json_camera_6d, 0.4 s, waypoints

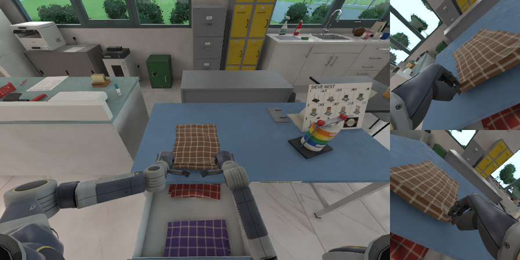R 120 172 710, 0 52 85, 0 -85 52, 0, tips 16 52 120, 28 54 125, 5 57 126, -12 50 122, -28 53 109. L -119 171 709, 0 52 86, 0 86 -52, 0, tips 17 -48 121, 21 -59 126, 4 -51 123, -13 -49 122, -27 -51 110. Base. Head 0 44. Camera 1478, 0 -72 -70
{"right": {"position": [0.120, 0.172, 0.710], "rotation": [-1.000, -0.002, -0.003, 0.000, -0.853, 0.521], "gripper": 0.000, "thumb": [0.016, 0.052, 0.120], "index": [0.028, 0.054, 0.125], "middle": [0.005, 0.057, 0.126], "ring": [-0.012, 0.050, 0.122], "little": [-0.028, 0.053, 0.109]}, "left": {"position": [-0.119, 0.171, 0.709], "rotation": [1.000, -0.004, 0.000, 0.003, 0.856, -0.518], "gripper": 0.000, "thumb": [0.017, -0.048, 0.121], "index": [0.021, -0.059, 0.126], "middle": [0.004, -0.051, 0.123], "ring": [-0.013, -0.049, 0.122], "little": [-0.027, -0.051, 0.110]}, "base": [0.000, 0.000, 0.000], "head": [0.001, 0.769]}

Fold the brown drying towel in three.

{"right": {"position": [0.121, 0.195, 0.702], "rotation": [-1.000, -0.001, -0.002, 0.000, -0.815, 0.579], "gripper": 0.000, "thumb": [0.020, 0.074, 0.106], "index": [0.020, 0.037, 0.116], "middle": [0.005, 0.046, 0.120], "ring": [-0.012, 0.050, 0.122], "little": [-0.028, 0.053, 0.109]}, "left": {"position": [-0.119, 0.195, 0.701], "rotation": [1.000, -0.003, 0.003, 0.004, 0.818, -0.575], "gripper": 0.000, "thumb": [0.020, -0.075, 0.105], "index": [0.019, -0.034, 0.115], "middle": [0.005, -0.046, 0.121], "ring": [-0.013, -0.049, 0.122], "little": [-0.027, -0.052, 0.110]}, "base": [0.000, 0.000, 0.000], "head": [0.001, 0.769]}
